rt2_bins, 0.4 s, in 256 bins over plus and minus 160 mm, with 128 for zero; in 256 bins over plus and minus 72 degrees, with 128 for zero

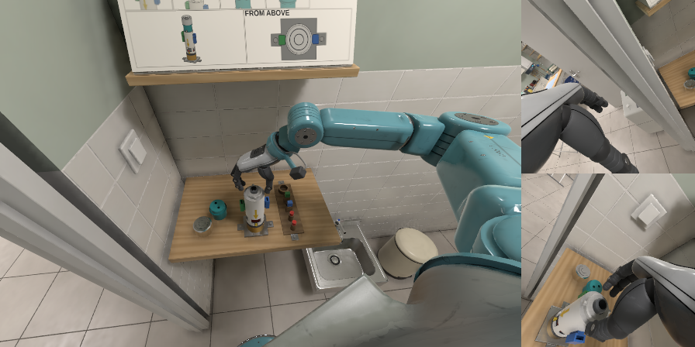R 439 -184 205, 1 0 -100, 64 77 1, 55, tips 16 9 125, 22 79 126, 4 79 126. L 284 293 509, 0 0 -100, -100 0 0, 96, tips 15 12 123, 21 -106 124, 4 -106 125. Base. Head -28 45. Camera 126 -39 605, 62 -33 -71, -47 -88 0

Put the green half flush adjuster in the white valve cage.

0 128 128 143 128 128 127 60 127 125 128 128 135 128 128 136 128 128 128 128 128 128 128 0 128 128 128 128 128 128 128 128 128 128 128 128 128 128
